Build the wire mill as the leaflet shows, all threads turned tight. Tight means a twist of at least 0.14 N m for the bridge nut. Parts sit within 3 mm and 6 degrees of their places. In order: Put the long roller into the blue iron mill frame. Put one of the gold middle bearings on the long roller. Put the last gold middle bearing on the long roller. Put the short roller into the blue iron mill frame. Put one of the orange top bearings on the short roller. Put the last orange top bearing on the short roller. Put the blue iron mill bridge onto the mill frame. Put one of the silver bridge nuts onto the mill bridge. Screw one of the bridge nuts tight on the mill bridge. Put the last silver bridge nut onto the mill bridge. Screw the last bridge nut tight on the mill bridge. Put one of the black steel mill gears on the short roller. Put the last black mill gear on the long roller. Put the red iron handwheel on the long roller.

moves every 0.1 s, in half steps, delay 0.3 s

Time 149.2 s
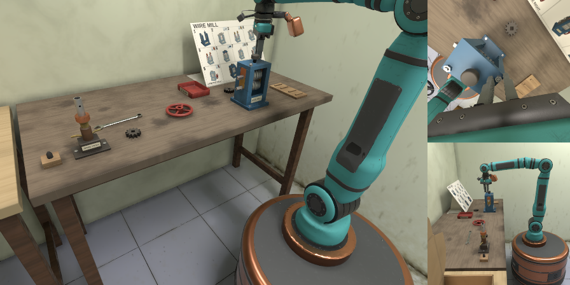C534 R551570511501600500476500597021

R500498498500352500500
R502498498500352502500
R502498498500352502500
R502498498500352502500
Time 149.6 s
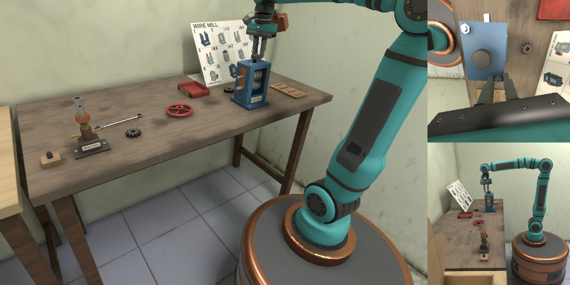C534 R551570511501600500412501547021

R500498498502352500500
R500498498502352500500
R500498498500352500500
R502498498500352500500
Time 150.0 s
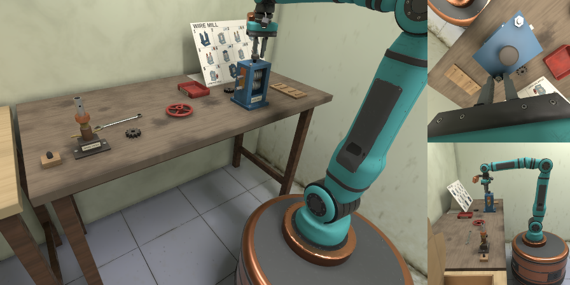C534 R551570511500600500406500467021

R502498498500352500500
R502498498500352500500
R502498498500354500500
R502498498498354500500
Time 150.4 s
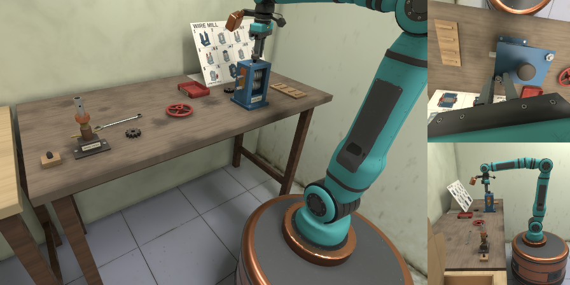C534 R551571511500600501461501408021

R502498498498352500500
R500498498500352500500
R500498500500352500500
R500498498500370500500
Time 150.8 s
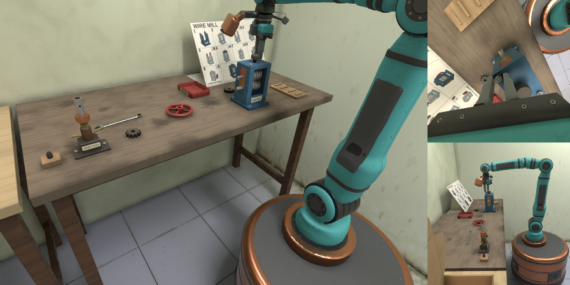C534 R551570511500600500541500409021

R502498498500412498500
hold
hold
R500498498500496500500
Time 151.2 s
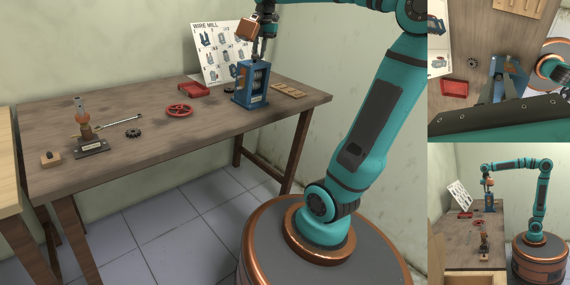C534 R551571511500600500592501461021

hold
hold
R502496500500502500479
R502496500500510500500
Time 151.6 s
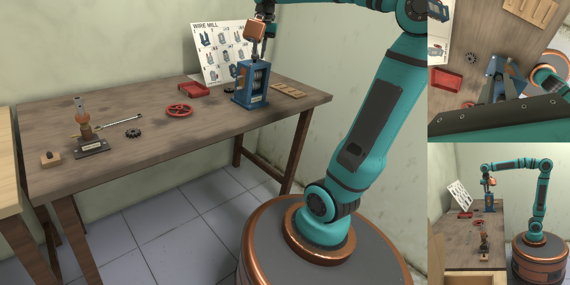C534 R551571511500600500595500467021

R502496500498548500500
R502496500500592500500
R502496500500628500500
R502496500500644500500
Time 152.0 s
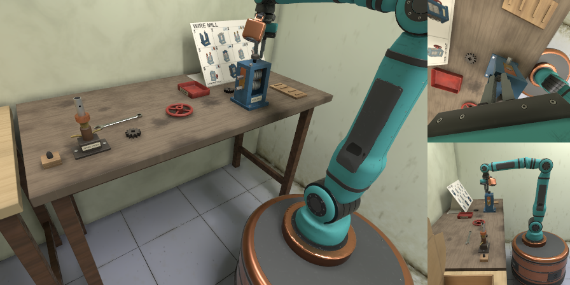C534 R551571511500600500592500461012

R502496500500648500500
R502496500502648500500
R502496500502648500500
R502496500502650500500
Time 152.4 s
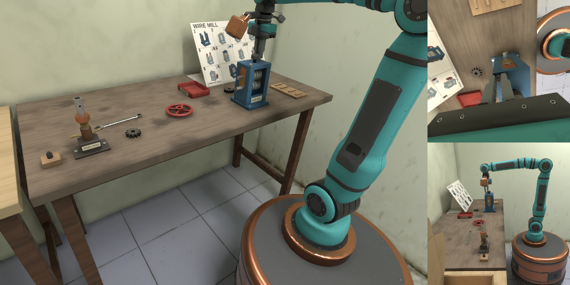C534 R551571511500600499542499409012

R502496500500648500500
R502496498500648500500
R502496498500648498500
R502496498500648498500
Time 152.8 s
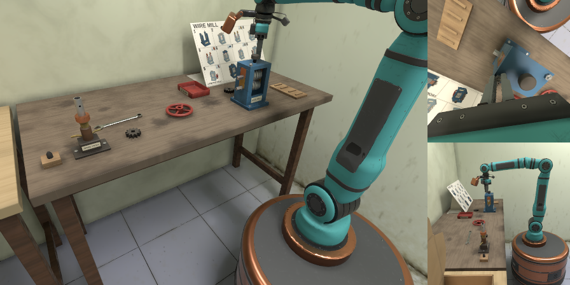C534 R551571511500600499461499408012

R502496498500648498500
R502496498500648498500
R502496498500648498500
R502496498500648498500
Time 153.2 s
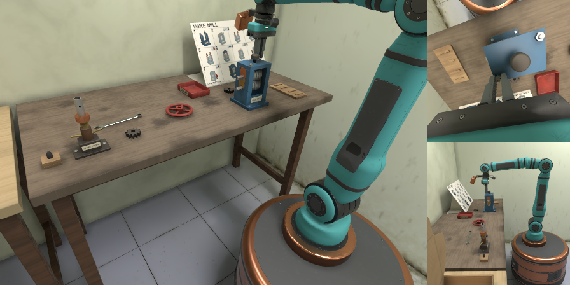C534 R551571511499600499406499467012

R502496498500648498500
R500496498500648498500
R500496498500648498500
R500496498498648500500
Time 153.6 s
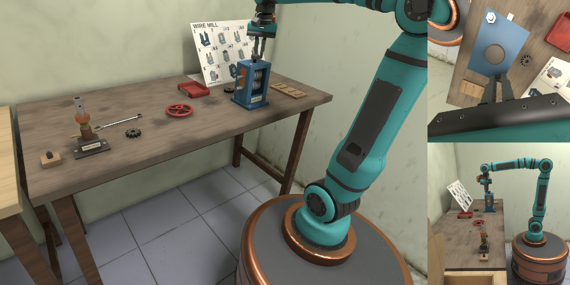C534 R551571511500600500412500547012

R500496498498648500500
R500496498498648500500
R500496500498648500500
R500496500498648500500
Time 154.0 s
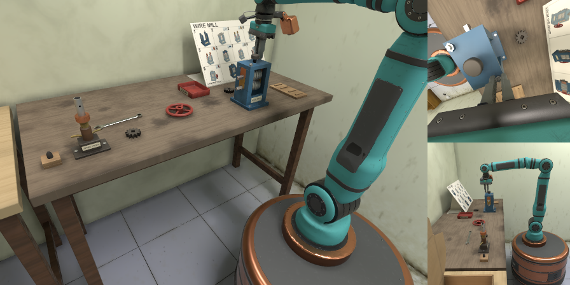C534 R551571511500600500476500597012

R500496500500644500500
R500496500500610500500
R500496500500566500500
hold
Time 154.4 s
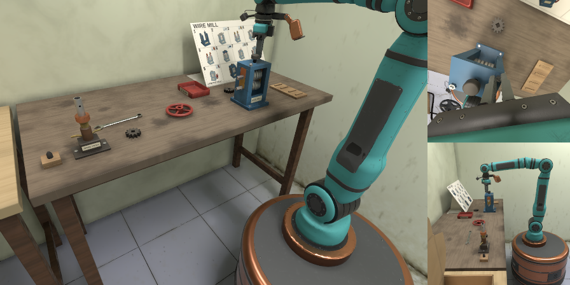C534 R551571511500600500555500584012

hold
hold
hold
R500496500500498500510
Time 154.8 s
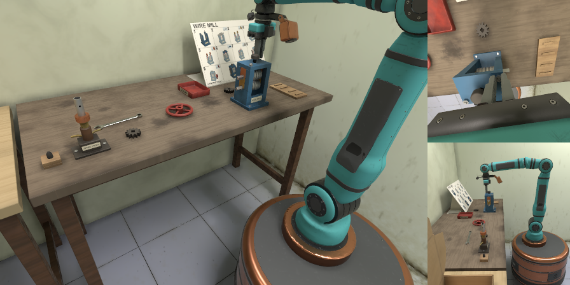C534 R551571511500600500577500564012

R500496500500498500509
hold
hold
R502498498500482500500
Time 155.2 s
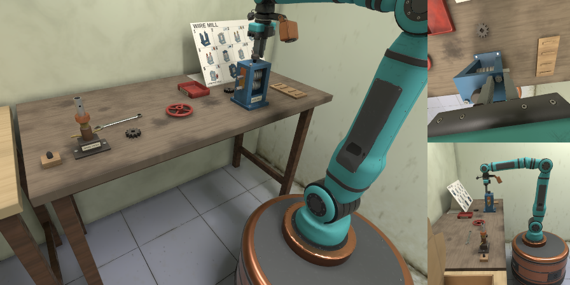C534 R551571512500600500577500564021

R502498498500440502500
R502498498500396502500
R500498498500368502500
R500498498502356500500
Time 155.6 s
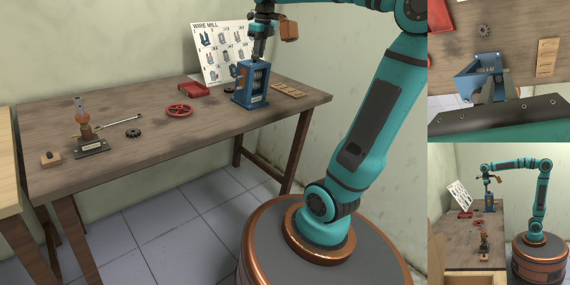C534 R551571511500600500570500571021

R500498498502354500500
R502498498502352500500
R502498498500352500500
R502498498500352500500
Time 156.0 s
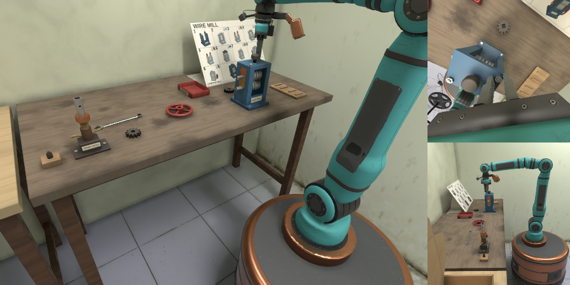C534 R551571511500600500501500600021

R502498498502352500500
R502498498502352502500
R502498498502352502500
R500498498500352500500
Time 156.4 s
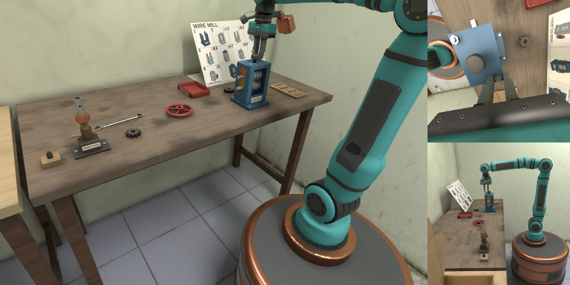C534 R551571511500600499427501568021

R500498498500352500500
R500498498500352500500
R502498498500352502500
R502498498500352502500
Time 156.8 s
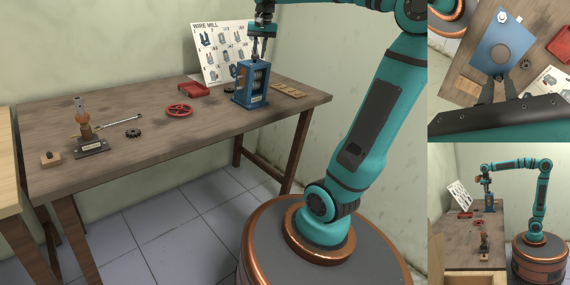C534 R551571511501600500400501492021

R502498498500352502500
R502496498500352502500
R500496498500352502500
R500498498500352500500
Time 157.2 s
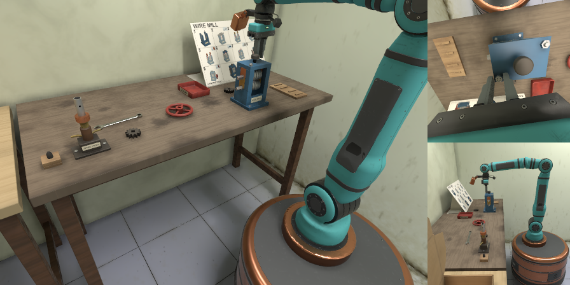C534 R551571511500600500439500421021

R500498500500352500500
R502498500500352500500
R502498500500352500500
R502498498500352500500
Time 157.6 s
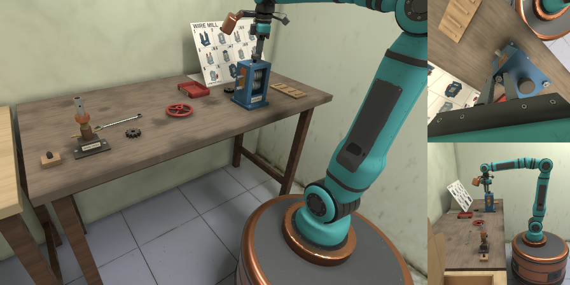C534 R551571511500600500517500402021

R502498498500364500500
R500498498498404500500
R500498498498448500500
hold
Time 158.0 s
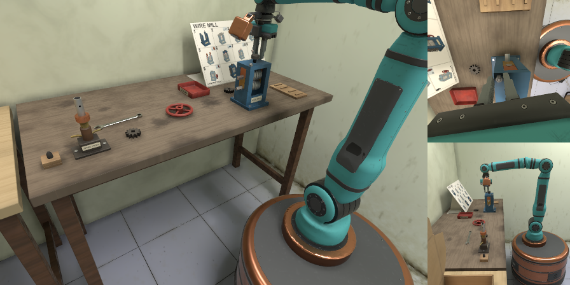C534 R551571511500600500584500446021

hold
hold
R502498498500500500479
R502498498502500500500
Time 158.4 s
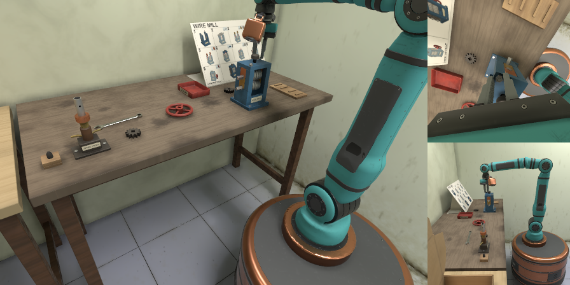C534 R551571511500600499594500466021

R502498498502506500500
R502498498502546498500
R502498498502590500500
R502498498502626500500
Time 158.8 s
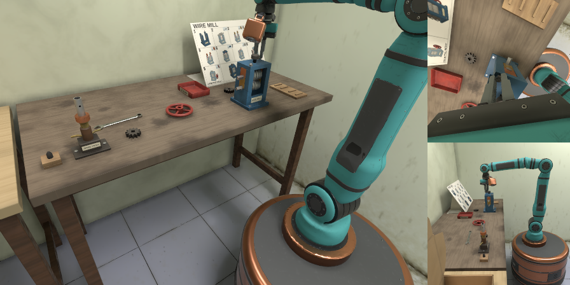C534 R551571511500600500594500466012

R502498498500642500500
R500498498500646500500
R500498498502648500500
R500498498502648500500
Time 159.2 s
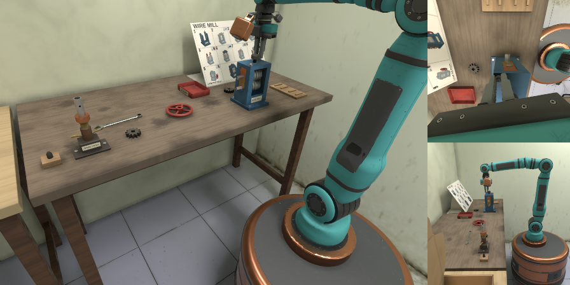C534 R551571511500600500560500420012

R500498498502648500500
R500498498502648500500
R500498498502648500500
R502498498502648500500
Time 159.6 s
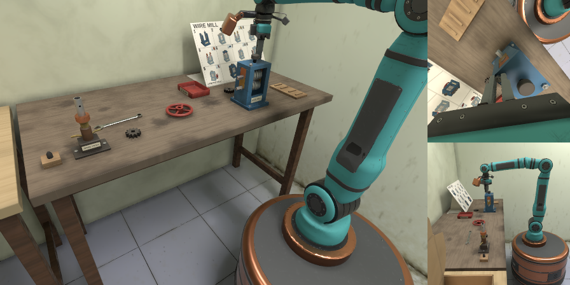C534 R551571511501600500481500402012

R502498500502648500500
R502498500502648500500
R502498500502648500500
R502498500502648498500
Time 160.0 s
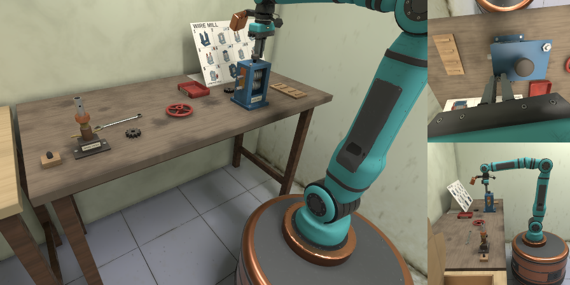C534 R551571511500600499415500448012

R502498500502648498500
R502498500502648498500
R502498500502648498500
R502498498500648500500
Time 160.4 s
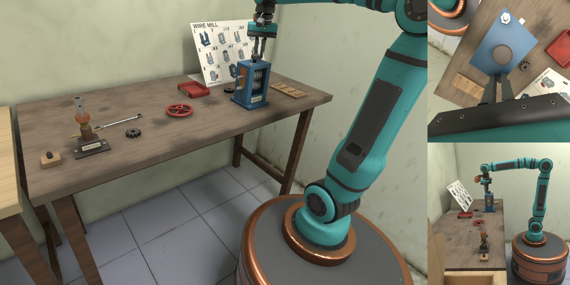C534 R551571511500600500404500528012

R502498498500648500500
R502498498500648500500
R502498498500646500500
R502498498500646500500
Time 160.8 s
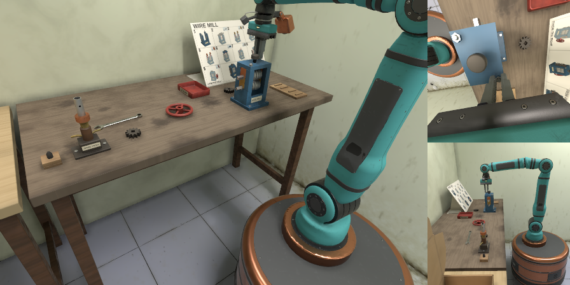C534 R551571511500600500456500590012

R502498498500648500500
R502498498500646500500
R502498498500612500500
hold
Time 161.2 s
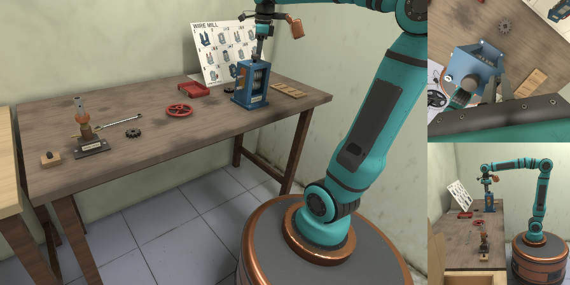C534 R551571511500600500536500593012

R502498498500526500500
hold
hold
hold
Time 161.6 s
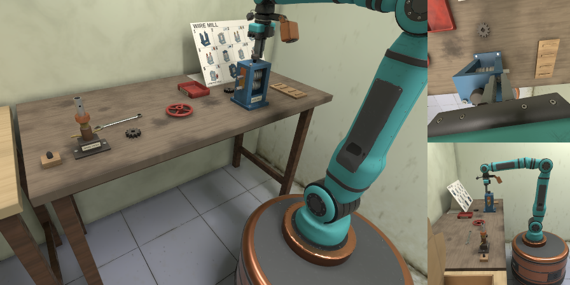C534 R551571511500600500576499566012

R502498498500500500510
R502498498500500500509
hold
hold
R500498498500482500500
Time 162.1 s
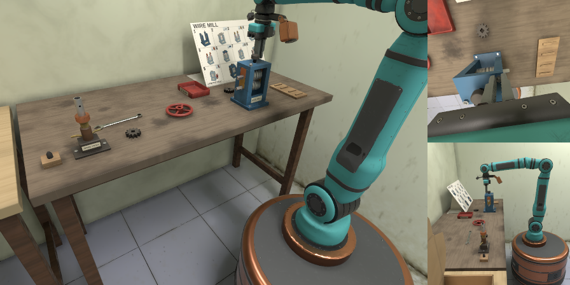C534 R551571511500600500576500565022

R500498498500440500500
R502496498500396500500
R502496498500368500500
R502496498500356500500
